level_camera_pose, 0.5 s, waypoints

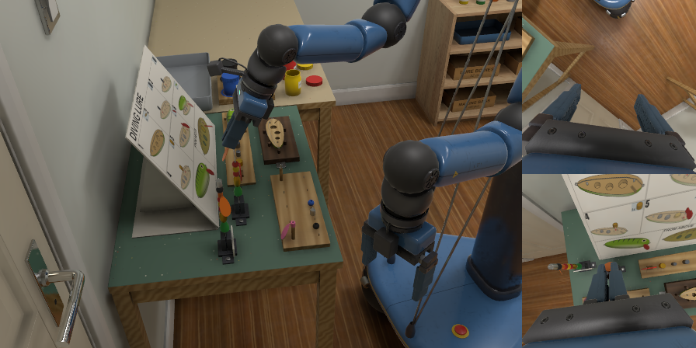R -95 610 897, -47 88 -5, -10 0 100, 9. L 187 682 590, 0 100 0, 65 0 -76, 94. Camera 814, -3 62 79, 100 5 0
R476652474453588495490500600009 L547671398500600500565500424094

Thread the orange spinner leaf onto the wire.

R476659475453588495490500600006
